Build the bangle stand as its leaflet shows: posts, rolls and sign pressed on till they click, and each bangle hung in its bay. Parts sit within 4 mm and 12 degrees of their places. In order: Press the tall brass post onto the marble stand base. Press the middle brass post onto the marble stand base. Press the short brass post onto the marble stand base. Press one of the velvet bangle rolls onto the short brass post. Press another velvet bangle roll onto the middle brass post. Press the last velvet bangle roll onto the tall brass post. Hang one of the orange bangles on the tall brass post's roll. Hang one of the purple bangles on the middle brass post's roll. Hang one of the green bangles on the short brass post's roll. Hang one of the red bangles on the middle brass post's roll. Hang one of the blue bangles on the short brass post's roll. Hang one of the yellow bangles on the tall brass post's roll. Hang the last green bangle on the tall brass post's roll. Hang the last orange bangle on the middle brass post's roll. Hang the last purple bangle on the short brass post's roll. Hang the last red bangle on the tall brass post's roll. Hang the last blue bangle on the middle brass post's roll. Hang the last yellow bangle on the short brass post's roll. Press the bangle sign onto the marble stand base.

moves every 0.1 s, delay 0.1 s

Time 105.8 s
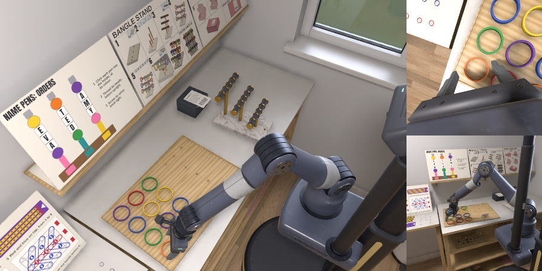C551 R474810373463593497491500600079e555698396

hold
hold
R501499502
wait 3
R500507501
R500515501
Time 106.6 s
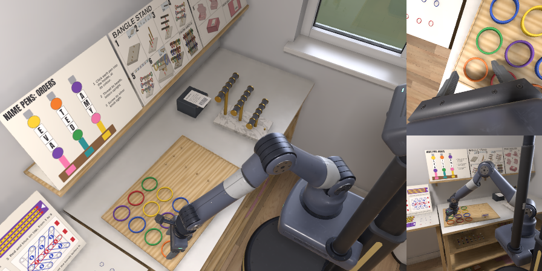C551 R474811373462593497491500600079e555698396

R500519501
R500516501
R501509501
hold
hold
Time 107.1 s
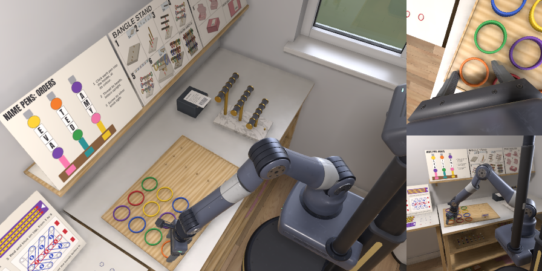C551 R474818374463593497491500600079e551702395

R501499500500500500481
hold
hold
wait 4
R500499500500500500490
hold
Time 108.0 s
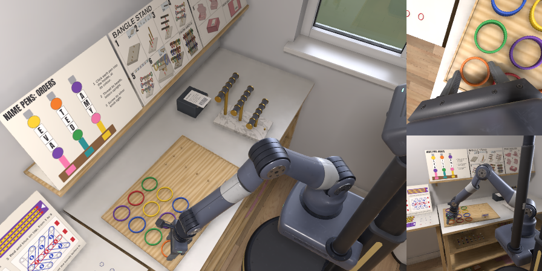C551 R474818374463593497491500600067e551702395

R501499501
hold
hold
hold
R501491502
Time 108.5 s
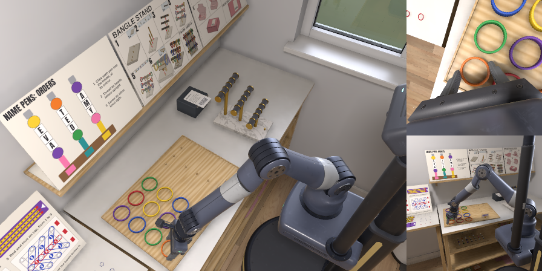C551 R474818374463593497491500600067e551702395

R503482506501500499500
R507479520505500497500
R511481535510500495500
R515483550514500493500
R518485559516500491500
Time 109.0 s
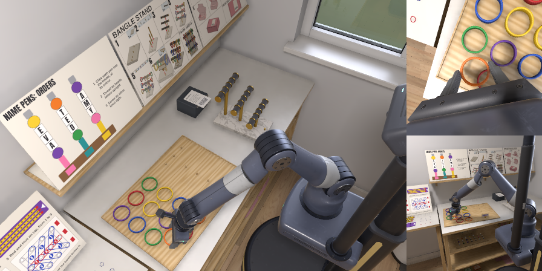C551 R478809388469595509491487599067e556695400

R519485562517500490500
R519485563518500490500
R520484564518500490500
R520484564518500490500
R519484563518500490500
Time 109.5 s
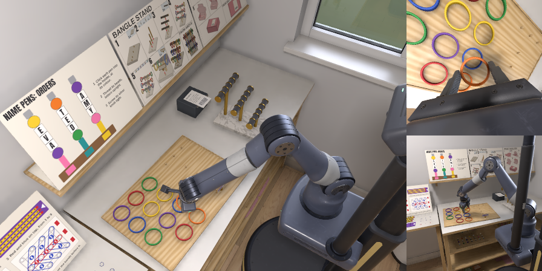C551 R487802418485592536486462592067e559692407

R519484564518500490500
R519483563518500491500
R520482563518500490500
R520482563518500490500
R519483562518500490500
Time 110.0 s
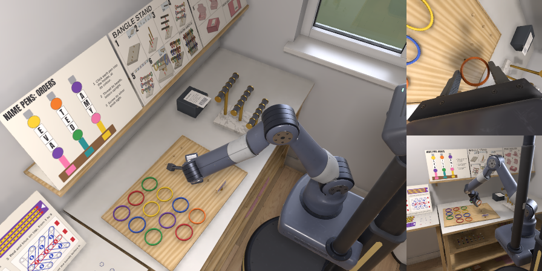C551 R497793452500578563476439575067e560690416

R519482562518500491500
R518481562518500491500
R519481563518500490500
R519482561518500490500
R518481561518500490500
